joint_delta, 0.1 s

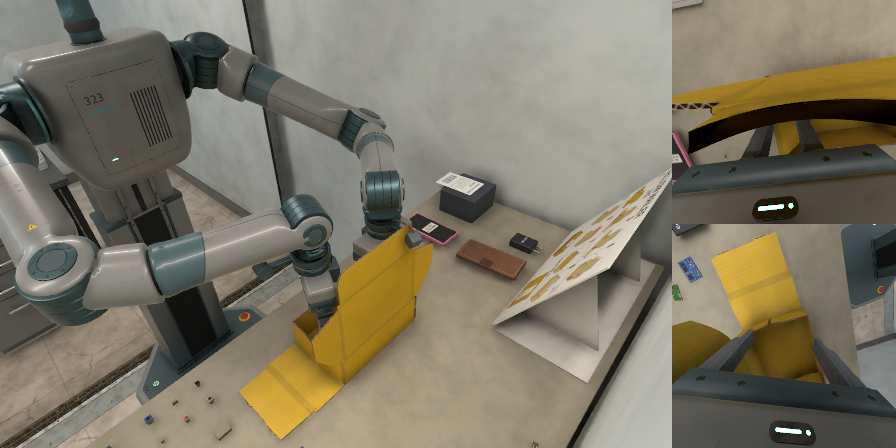R joints 74 9 -83 77 -104 90 8, 635 30 82, -3 3 -100, -86 51 4, 110. L joints 61 30 -64 86 64 -98 45, 659 200 56, 0 0 -100, -5 -100 0, 38. Torso joints 795. Base. Camera 1050 -302 715, -58 56 -60, 73 68 -8

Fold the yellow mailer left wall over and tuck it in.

R494500495496492492498499 L481496495477490527485490 T499 B500500500
